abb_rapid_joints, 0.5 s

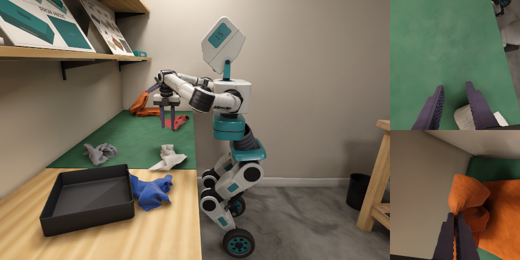R joints 94 68 -80 87 -105 48 101, 680 -418 188, 83 9 -55, -53 -18 -83, 5. L joints 110 63 -90 116 -70 97 -37, 380 255 112, 0 -10 -99, -100 4 0, 39. Torso joints 223. Base. Camera 172 1336 443, 6 -95 -31, -100 -7 2
T_ROB_R: MoveAbsJ [93.6,67.9,-79.8,87.5,-104.5,48.5,100.6], vmax, fine, tool0;
T_ROB_R: g_MoveTo 5.0;
T_ROB_L: MoveAbsJ [110.2,63.4,-90.0,116.4,-70.0,97.2,-37.2], vmax, fine, tool0;
T_ROB_L: g_MoveTo 39.4;
Set_torso [222.9];
Set_base [0.0,0.0,0.0];

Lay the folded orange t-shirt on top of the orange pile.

T_ROB_R: MoveAbsJ [89.9,74.4,-80.5,94.4,-105.0,45.8,101.3], vmax, fine, tool0;
T_ROB_R: g_MoveTo 0.0;
Set_base [0.0,0.1,0.0];
